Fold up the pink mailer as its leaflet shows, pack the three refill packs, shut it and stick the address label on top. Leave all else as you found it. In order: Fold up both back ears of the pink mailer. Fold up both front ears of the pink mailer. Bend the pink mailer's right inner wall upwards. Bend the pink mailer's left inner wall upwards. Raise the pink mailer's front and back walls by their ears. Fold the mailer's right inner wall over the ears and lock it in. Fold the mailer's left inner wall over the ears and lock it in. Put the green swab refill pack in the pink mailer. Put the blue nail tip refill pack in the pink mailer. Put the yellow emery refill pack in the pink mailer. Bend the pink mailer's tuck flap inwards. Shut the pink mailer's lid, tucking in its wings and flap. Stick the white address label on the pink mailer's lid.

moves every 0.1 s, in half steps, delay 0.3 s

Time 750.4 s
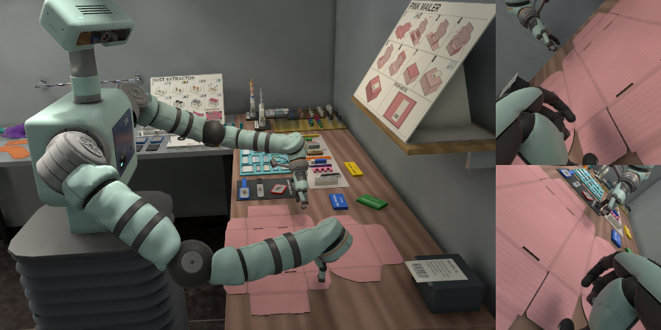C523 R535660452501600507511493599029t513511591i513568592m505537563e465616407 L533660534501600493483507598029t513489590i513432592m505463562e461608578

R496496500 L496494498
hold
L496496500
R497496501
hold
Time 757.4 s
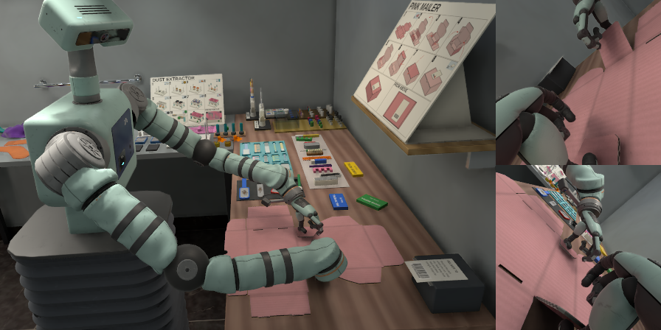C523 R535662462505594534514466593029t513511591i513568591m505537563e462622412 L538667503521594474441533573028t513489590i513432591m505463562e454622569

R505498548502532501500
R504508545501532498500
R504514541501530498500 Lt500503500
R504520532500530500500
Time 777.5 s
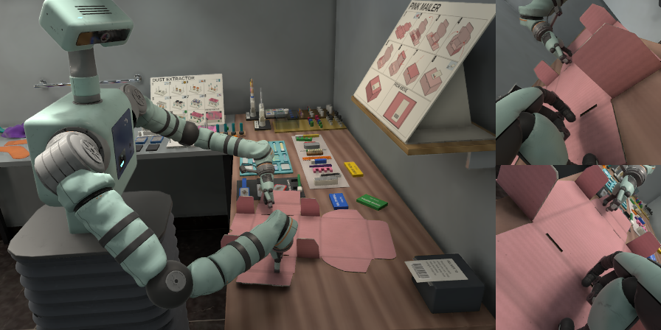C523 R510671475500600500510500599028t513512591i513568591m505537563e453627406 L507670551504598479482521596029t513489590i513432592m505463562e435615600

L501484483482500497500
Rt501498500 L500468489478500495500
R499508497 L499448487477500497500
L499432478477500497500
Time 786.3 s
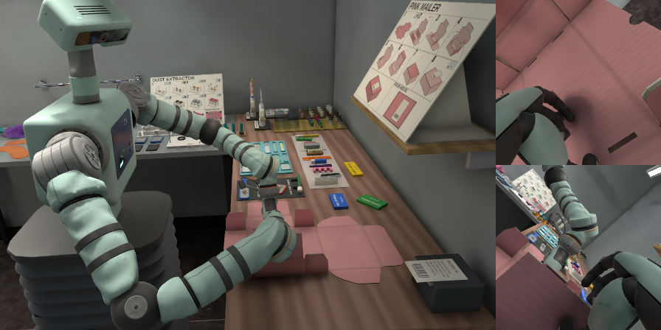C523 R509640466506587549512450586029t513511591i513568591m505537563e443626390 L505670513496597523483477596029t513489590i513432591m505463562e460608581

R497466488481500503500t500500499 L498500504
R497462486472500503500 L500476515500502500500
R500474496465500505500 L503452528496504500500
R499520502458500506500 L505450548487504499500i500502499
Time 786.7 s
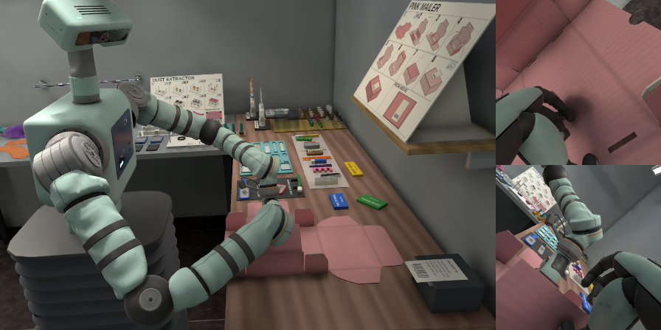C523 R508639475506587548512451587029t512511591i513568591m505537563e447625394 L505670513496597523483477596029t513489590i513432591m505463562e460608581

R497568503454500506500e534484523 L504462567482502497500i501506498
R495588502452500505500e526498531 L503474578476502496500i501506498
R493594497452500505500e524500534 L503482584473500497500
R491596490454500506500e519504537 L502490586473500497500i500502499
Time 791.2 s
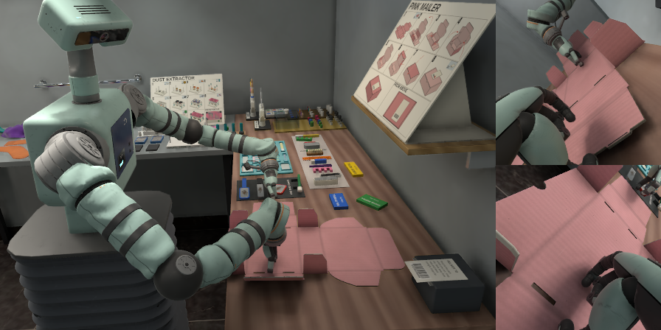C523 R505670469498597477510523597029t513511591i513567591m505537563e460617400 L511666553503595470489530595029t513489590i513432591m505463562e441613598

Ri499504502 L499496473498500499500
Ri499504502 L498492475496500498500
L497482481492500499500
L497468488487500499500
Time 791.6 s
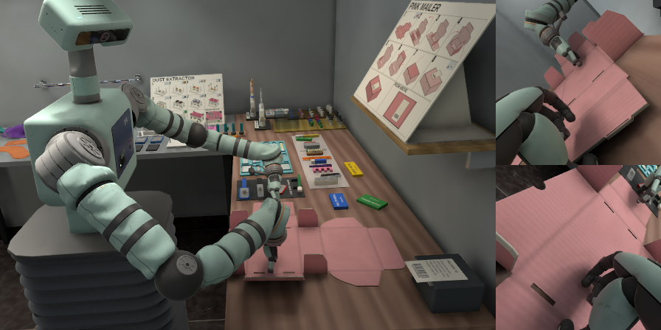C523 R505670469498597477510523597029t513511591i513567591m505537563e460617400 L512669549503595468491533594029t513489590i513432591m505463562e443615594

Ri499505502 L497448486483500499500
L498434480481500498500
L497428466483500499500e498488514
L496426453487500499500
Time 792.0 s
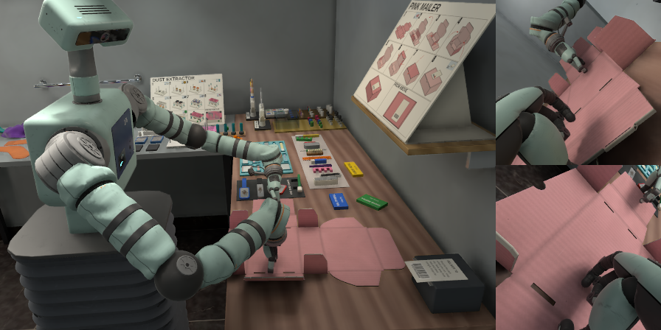C523 R505670469498597477510523597029t513511591i513567591m505537563e460617400 L512666545504592462492538592029t513489591i513432591m505463562e443616594

L497432437
L496442429
L495454426
L495466426
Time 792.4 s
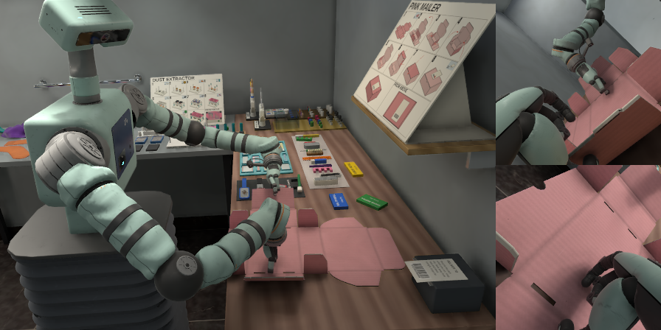C523 R505670469498597477510523597029t513511591i513567591m505537563e460618400 L512651538505587451492549587029t513489591i513432591m505463562e442614597

Ri499505502 L494478428
L494488432t499499500
Ri499506502 L495496441
L496496453
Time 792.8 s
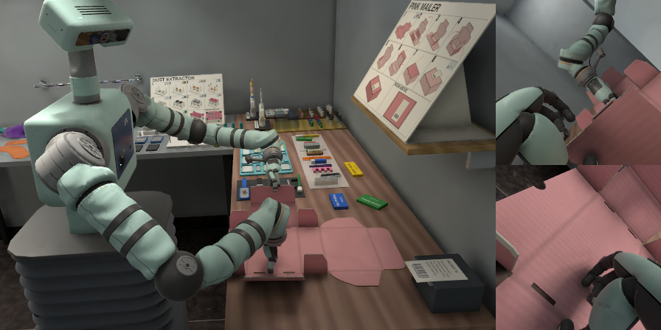C523 R505670468498597477510523597029t513511591i513567591m505537563e460618400 L511642524505587451492549587029t513489591i513432591m505463562e445612595

L498482484509500500500e516476503
L499464513519500502500
Ri499505503 L498456514527500503500
L502458505533500504500
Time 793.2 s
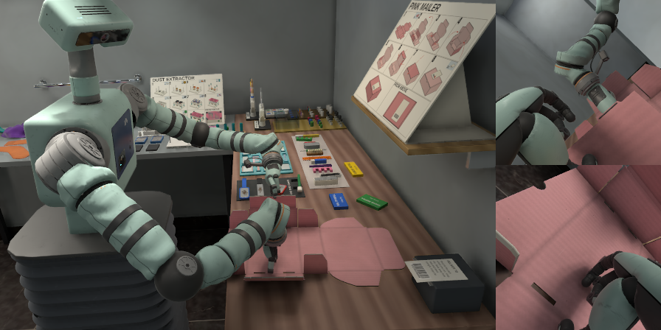C523 R505670468498597477510523597029t513511591i513568591m505537563e460618400 L510640509504587451492549587029t512489591i513432591m505463562e449614591

L525478508532502503500t501500499
R497498497 L549498519528504501500t501500500
R491454496500506500500e500488485 L557508525526506500500
R479406493504512495500 L557510525526506500500
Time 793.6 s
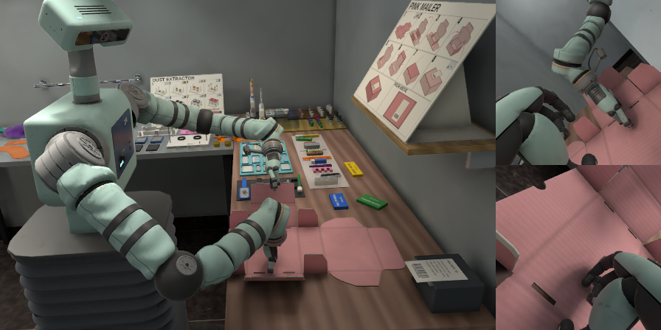C523 R505670468498597477510523597029t513511591i513568591m505537563e460617400 L510633512503594465492535593028t512489591i513432591m505463562e455601594

R459388489512508488500i500498499 L555510524526506500500
R439390485521500483500i501496498 L549508523526506500500
R423396482527492479500i501496498 L529504515
R419408480527488477500e438490432
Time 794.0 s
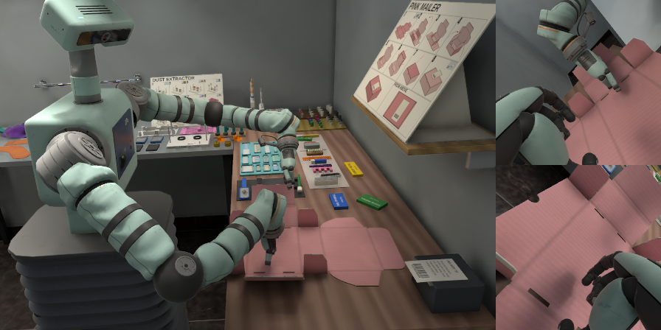C523 R504660468498598478515522596031t513511591i512572594m505537563e460614396 L523634517501599488495512599028t513488591i513432591m505463562e464593587

R446444488518492484500 L497498501503500499500
R479480498
hold
hold
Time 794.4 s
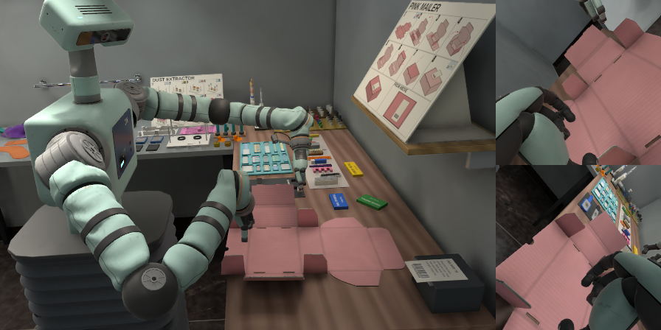C523 R489638465515599496513502599029t513511591i513568592m505537563e450610380 L530636521500600499498501600028t513488591i513432591m505463562e468590580

hold
R496496498
hold
L495496502
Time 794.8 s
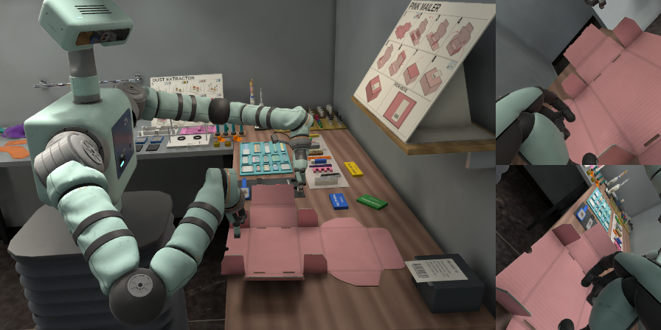C523 R487636465517598499512499599029t513511591i513568592m505537563e448610378 L530636521500600500498500600028t513488591i513432591m505463562e469590579

hold
hold
hold
Lt500501501i500499502m500500501
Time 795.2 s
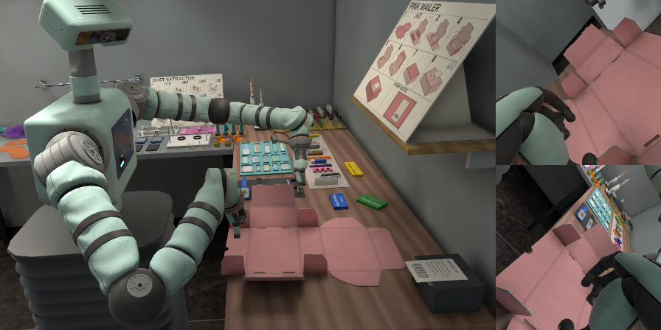C523 R487636464517598499512499599029t513511591i513568592m505537563e448610378 L530636521500600501498499600028t513488591i513432591m505463562e469589580

Lt501504506i500495508m500499510
Lt502511512i502487513m499492527
Lt499517511i503484510m498468539
L497498501t499516506i504488505m499450531
Lt500510502i504494501m500462516
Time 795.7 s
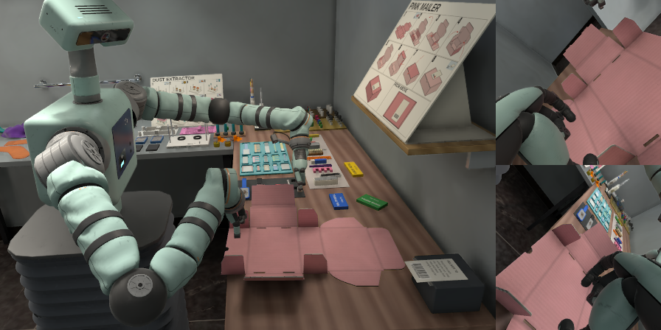C523 R487636464517599499512499599029t513511591i513568592m505537563e448610378 L530636521500600501498499600031t513490593i513430595m505464565e468590580

Lt500504501i502497500m500478502
Lt500503499m500489499
Lt499502499
hold
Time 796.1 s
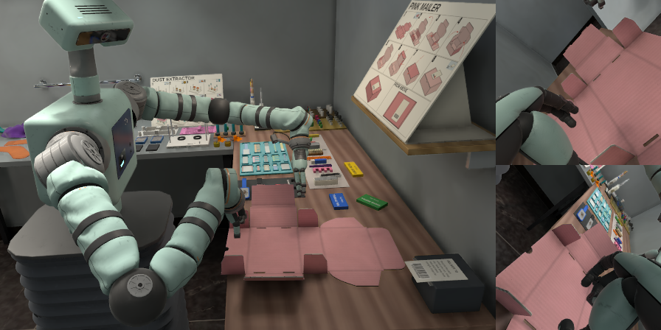C523 R487636464517599499512499599029t513511591i513568592m505537563e448610378 L530636521500600501498499600079t513508604i517412605m504421606e468590580

Rt500499503i500502504m500500503
Rt503494510i501509511m499504518
Rt500487513i502516512m498522536
Rt498482509i503515508m499543537
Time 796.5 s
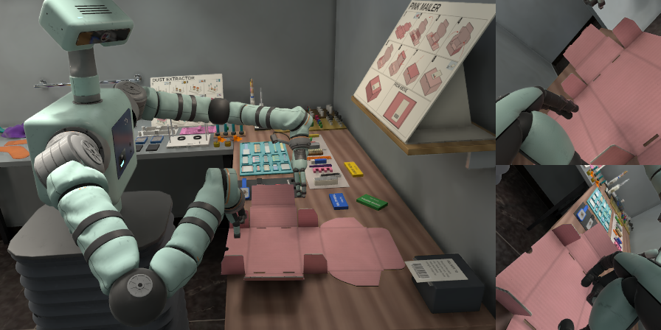C523 R487636464517599499512499599029t513511591i513568592m505537563e448610378 L530636521500600501498499600081t513510603i518411604m504411605e468590580

Rt499486504i504511502m499544523
Rt499492500
Rt500497499m500517500
hold
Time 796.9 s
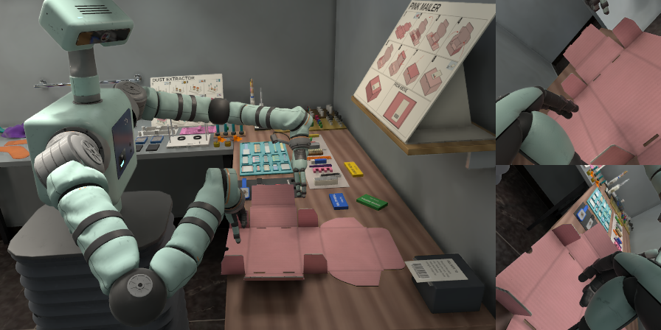C523 R487636464517599499512499599060t514498604i515585604m504555599e448610378 L530636521500600501498499600081t513511603i518411604m504410605e468590580

hold
hold
hold
hold
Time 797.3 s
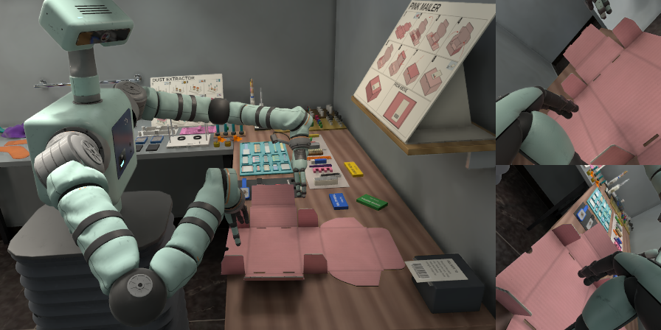C523 R487636464517599499512499599081t513490603i517588605m503588606e448610378 L530636521500600501498499600081t513511603i518411604m504410605e468590580

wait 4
R491512500500500496500t500510502i500495501m500495500 L500512496t500489502i500505501m500506500
R487528501501500492500t500516502i500489501m500489500 L504528491499500502500t500484502i500510501m500511500
R485536500502500490500t500516501i500489500m500488500 L505534489498500504500t500484501i500513500m500513500
R484536497501500492500t500511500m500488500 L504534491501500503500t500488500i500511500m500512500
R486532498503498493500t500510500i501493499m500488500 L503532493501500503500t500489500i500511500m500512500
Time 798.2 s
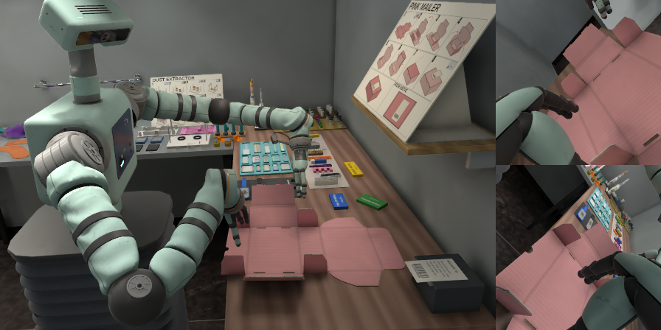C523 R487637464518598499512499599081t513491603i517586605m503589605e447611378 L530637521500600501498499600081t513509603i517413605m504412605e469590579

R487532499503498493500t500512500i501489500m500488500 L503530493t500488500i500512500m500512500
R493530501t500507500i500488500m500488500 L502528496t500494500i500511500m500512500
R497526501499500497500t500504500i500493500m500495500 L499526497t500496500i500505500m500505500
R502524501t500503500i500495500m500495500 L498524499500500500500t500497500i500504500m500504500
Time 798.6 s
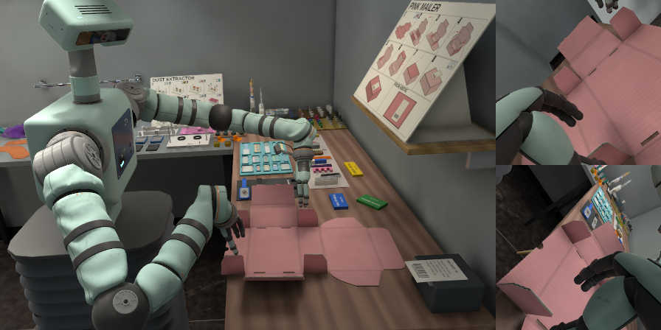C523 R484645464525597501511496599053t513509605i517574605m503573605e439617377 L531645519497600500498500600051t513491605i517428605m504427605e470594574

R504522502t500504499m500499499 L497522501t501493499i500505499
R506520502t501514497i500491499m500495499e492518509 L497520503t500499500i500502500
R506520501t500503500i500497500m500499500 L496518500t500494499i500504499m500502500
R502512501t500497501i500501500 L496510500t500502500i500499500m500501500
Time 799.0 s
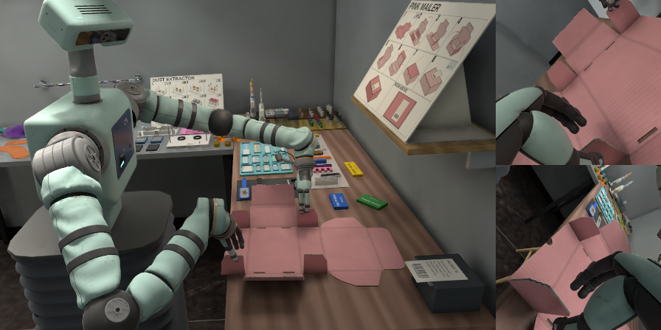C523 R484652464527596502511495599034t513516605i518563605m504563605e435620378 L532652518497600500498500600034t513484605i517438605m504437605e470597570

L497502501
Rt500496500
Rt500503500i500497500m500497500 Lt500498500i500502500m500502500
Rt500505500i500495500m500495500 Lt500496500i500504500m500505500
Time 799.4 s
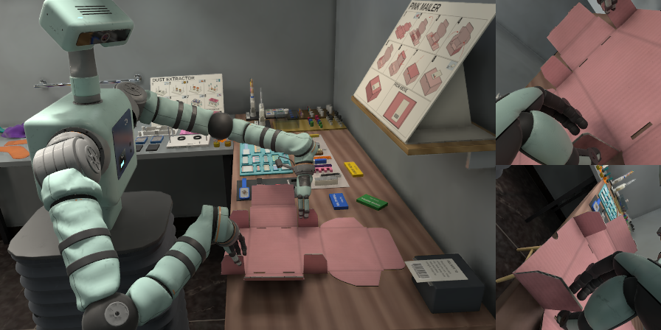C523 R485656464527596502511495599025t513522604i518558605m504560605e433623380 L532656518497600500498500600026t513479604i517442605m504440605e469599569

hold
Rt500508498i500495499m500498499 Li500501500m500501500
Rt500501500i500499500m500499500 Lt501488497i500507498m500503499
Lt500499500i501500500m499500500
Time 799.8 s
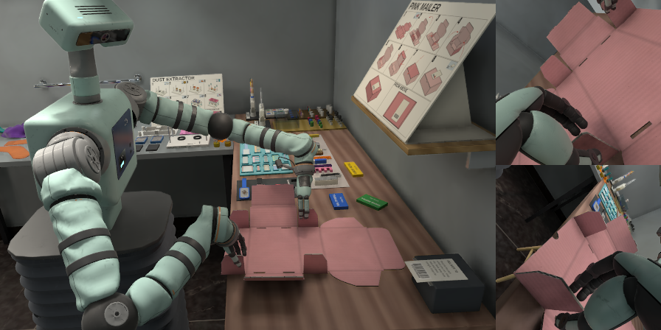C523 R485656464527596502511495599024t513521605i518558605m504558605e433623380 L532656518497600500498500600025t513480604i517442605m504442605e469599569

Lt500492498i500505499m500504499
Lt499504501i500498501m500500501
Rt500502500i500497500m500498500 Lt500497500i500502500m500501500
Rt500505500i500495500m500495500 Lt499503502i500499501m500501501
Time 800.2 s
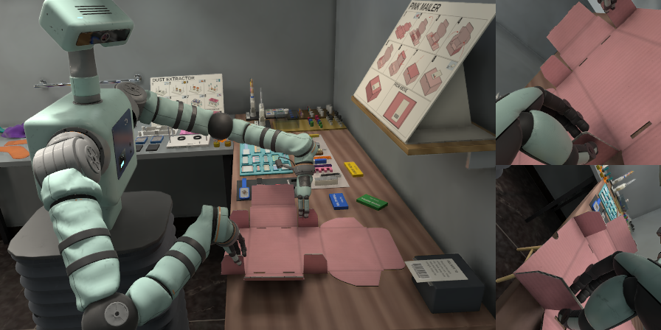C523 R485656464527596502511495599018t513525604i518555605m504556605e433623380 L532656518497600500498500600014t514472603i518447604m504445605e469599569

Rt500505500i500495500 Lt500499501i500503501m500505500
Rt500505500i500495500m500495500 Lt500498501
Rt500505500i500495500m500495500 Lt500495500i500505500m500505500
Rt500505500i500495500m500495500 Lt500495500i500506500m500505500
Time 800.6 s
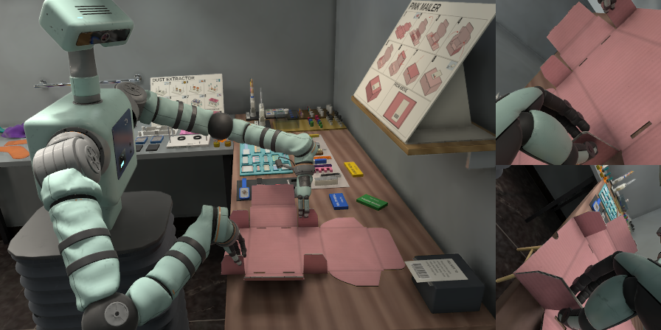C523 R485656464527596502511495599013t513527605i518552605m504553605e433623380 L532656518497600500498500600014t513473604i518447605m504447605e469599569

Rt500505500i500494500m500495500 Lt500495500i500506500m500505500
Rt500505500i500495500m500495500 Lt500495500i500506500m500505500
Rt500506498i499495498m500498499 Lt500497499i500505499m500502499
Rt502519491i498488494m500495497 Lt501485494i499510495m500505497
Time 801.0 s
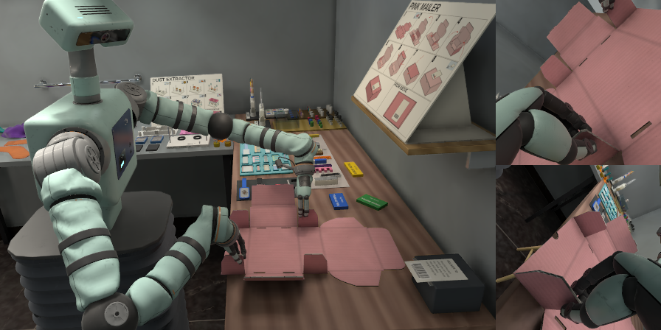C523 R485656464527596502511495599002t513532605i518546606m504547605e433623380 L532656518497600500498500600004t513469605i518453606m504453605e469599569

Rt504531482i498481489m501491494 Lt503473486i498517491m500509495
Rt505533480i499479488m501490494 Lt505468481i498520488m501510494
R498498499503500499500t505532481i499478488m500489494 L497496503498500499500
R496500489512498498500t505531482 L498498521491500500500t505469482i497521488m501512494
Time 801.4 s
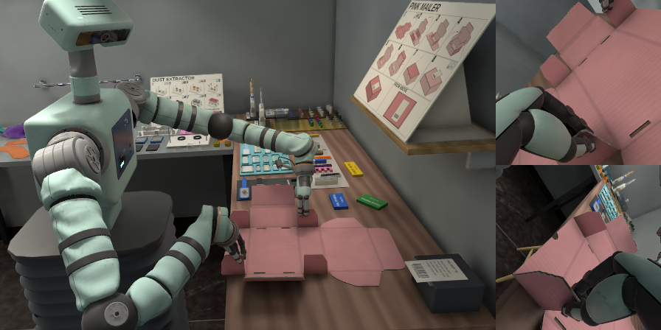C523 R485656464527596502511495599000t512534604i517544605m503545605e433623380 L532656518497600500498500600000t513467604i518457605m503455605e469599569

R496506479520494498500 L499504539480500500500
R498514480523494497500 L497512538475498498500
R502518486518496499500 L494520528473498497500
R507514494510498507500 L491518516482500490500
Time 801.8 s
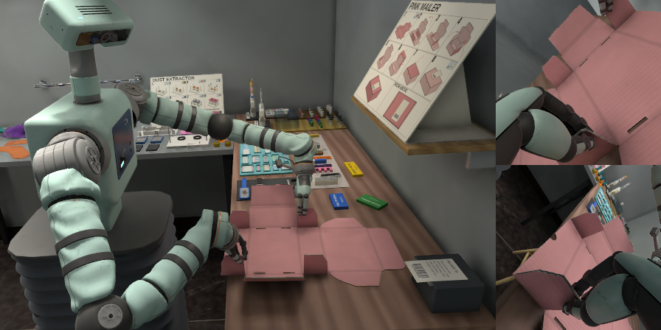C523 R485657463527596508509489599000t513535604i518545605m501544604e431623378 L532657521496600495498505600000t513465604i518457605m506455605e469600570

R512510498504498517500 L489512506493500482500
R517508501500498524500 L486512503499500478500t505468481i498519489e469520546
R518508503500500526500t503531481m502496497 L484510502500502476500
R516508503499500528500 L481510498500502476500
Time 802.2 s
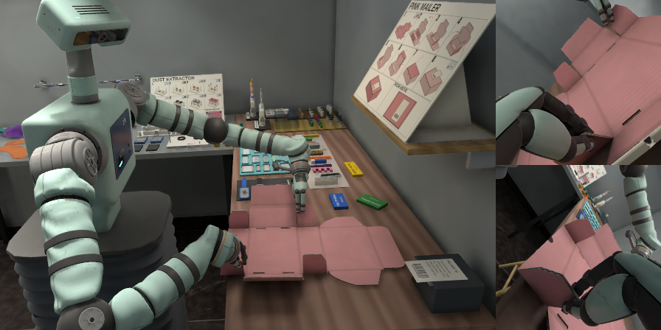C523 R485658460525595520507477597000t514535604i518545606m502541603e426621375 L531658525503598479498521598000t513466604i518458605m506456605e465605574

R519508502499500528500 L481512498500500476500
R520510500499500528500 L479512498500500476500
R520510500500500526500t502529483i497475486m500498500 L479512498501502478500
R513510501500500515500 L487512499501502487500
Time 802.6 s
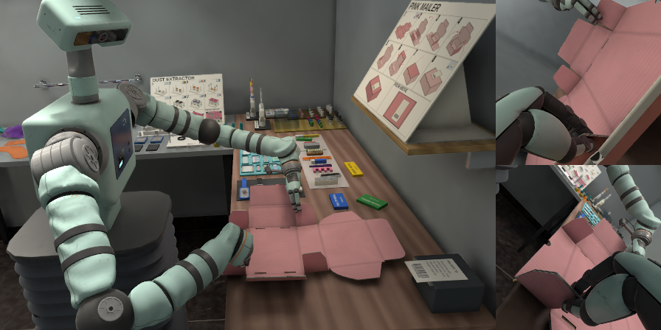C523 R488658460505598521511478597000t515536603i518545606m503539602e435618376 L529658526521595478502522597000t512467604i517458604m506457604e458608583

Rt503525485i497471484 L494512498i499520489m499509495
Rt503522487i497471484m501497498
hold
hold
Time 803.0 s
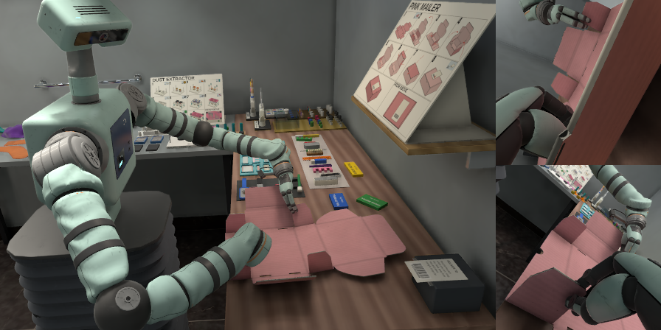C523 R490658460491597522515479597000t514541602i519548607m503538602e441616378 L526658526533592477505522597000t513467604i517457604m506457604e451612589

R500508500 L498508495504498502500
R498504499 L497502486514484504500
R498500499500500500500 L499496478524470506500
R497498501 L500494470525474507500
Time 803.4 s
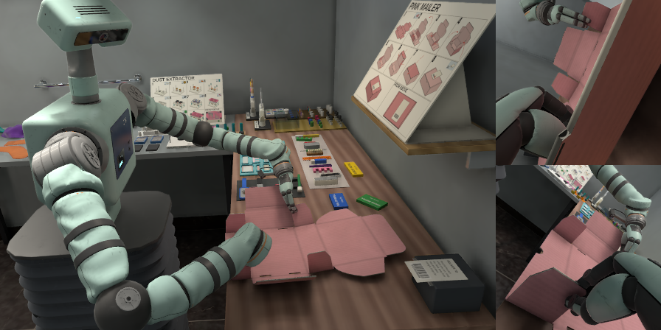C523 R491658460491597522515480597000t514541602i518548607m504538601e441616378 L526658526533592477504522597000t513468604i517458604m507457605e451612589

R497498501t501518491i498477489 L500494470524486506500
Rt500506497i499492497m500499499 L500496480515494505500
R497498501t500499500i500501500m500501500
Ri500501500m500502500 Lm497510494
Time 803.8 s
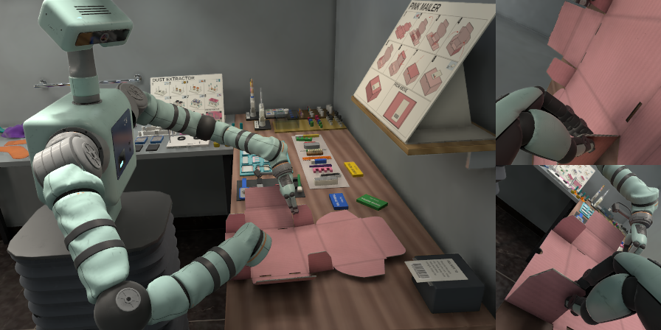C523 R490658460491597522515480597000t514540602i518548606m504538601e441616378 L527657522531595497487507599000t512467604i517458604m507457605e454607590

Rt500498500i500501500m500502500
Rt499498500i500501499m500503500
Rt499493501i500505499m500507502
Rt498485502i499510499m500513503
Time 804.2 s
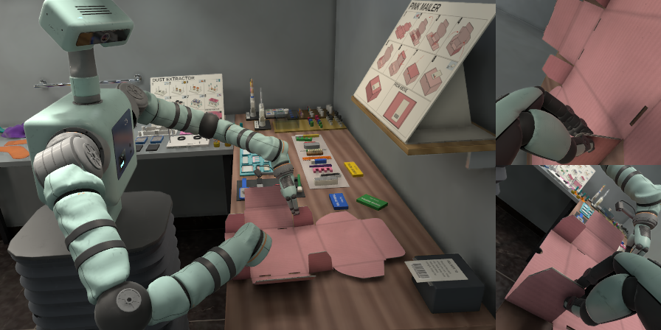C523 R490658460491597522515480597000t515539602i518551607m504539601e441616378 L527656520529596502486502599000t512467604i517458604m507457605e457604588

Rt498483502i499511499m500516503
Rt499487501i500506499m499514502
Rt499492500m499509501 Lt506468482m498511493
Rt500496500i500499500
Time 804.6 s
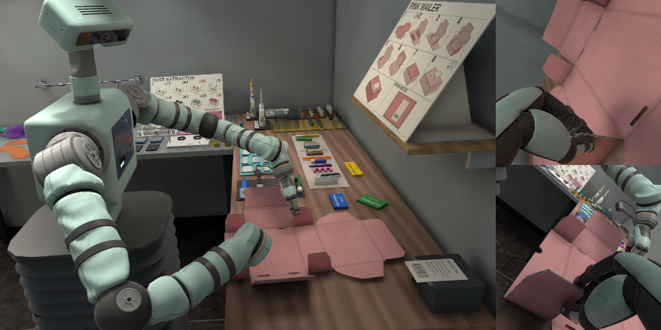C523 R490658460491597522515480597011t514529604i518558606m504548603e441616378 L527656520529596502486502599000t512467604i517458604m507456605e457604588

hold
Rm500501500
R498490504
R497460518495496496500 L497498501501500498500
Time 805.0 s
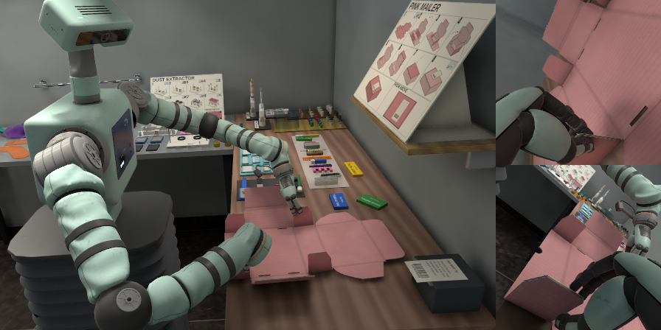C523 R490658460491597522515480597029t513519604i518561605m503560605e441616378 L527656520529596502486502599000t511467604i517458604m501457605e457604588

R494430539491492490500
R487434571485488485500
R478456597483484479500e567498557
R473476613484488476500e562518579
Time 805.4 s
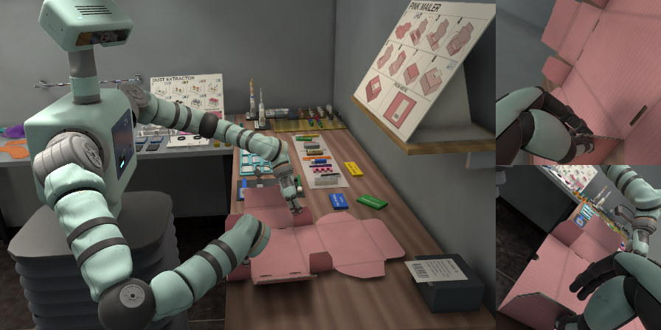C523 R490652463493598519512482598030t513518604i518560605m503560605e443614378 L527656520529596502486502599000t511467604i517458604m501457605e457604588

R471488618488494473500e554526591
R467494621493496471500e543532601
R467496621496498470500e529536609
R468498619497502471500e519534617
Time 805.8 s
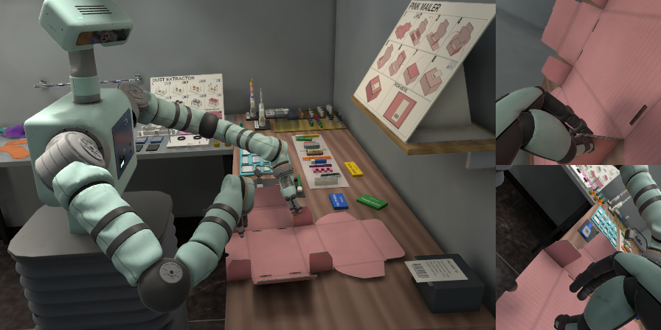C523 R486645484508599507501493600030t513518604i518560605m503560605e456613388 L527657520529596502486502599000t511467604i517458604m501457604e457604588

R469498611498502475500e510528613
R480498567498500484500 Lt505468482m503512493
R490498522
R498500499
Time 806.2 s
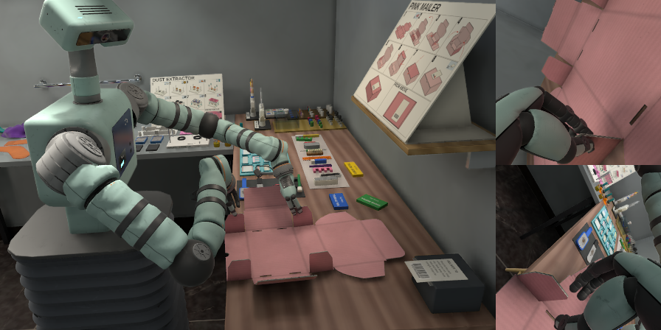C523 R480644510529596503500497600030t513518604i518560605m503560605e464620412 L527657520529596502486502599000t511467604i517458604m501457605e457604588

hold
L499500497m500511493
hold
hold
